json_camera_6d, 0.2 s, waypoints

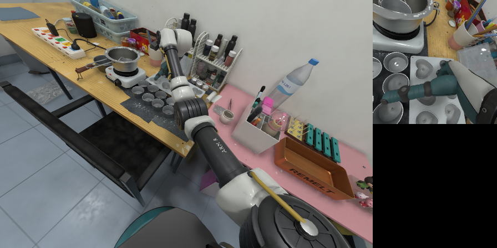R -111 -234 672, -14 79 59, -48 -58 66, 96, tips 95 -23 82, 20 42 64, 4 136 116, -12 104 122, -21 37 55. Base. Head -38 36. Camera 430, 21 -59 -78
{"arm": {"position": [-0.111, -0.234, 0.672], "rotation": [-0.864, 0.191, -0.467, -0.483, -0.577, 0.658], "gripper": 0.096, "thumb": [0.095, -0.023, 0.082], "index": [0.020, 0.042, 0.064], "middle": [0.004, 0.136, 0.116], "ring": [-0.012, 0.104, 0.122], "little": [-0.021, 0.037, 0.055]}, "base": [0.000, 0.000, 0.000], "head": [-0.661, 0.628]}

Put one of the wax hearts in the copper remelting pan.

{"arm": {"position": [-0.108, -0.241, 0.662], "rotation": [-0.865, 0.192, -0.464, -0.482, -0.575, 0.661], "gripper": 0.096, "thumb": [0.095, -0.023, 0.083], "index": [0.020, 0.041, 0.064], "middle": [0.004, 0.139, 0.114], "ring": [-0.013, 0.100, 0.123], "little": [-0.021, 0.037, 0.055]}, "base": [0.000, 0.000, 0.000], "head": [-0.660, 0.628]}
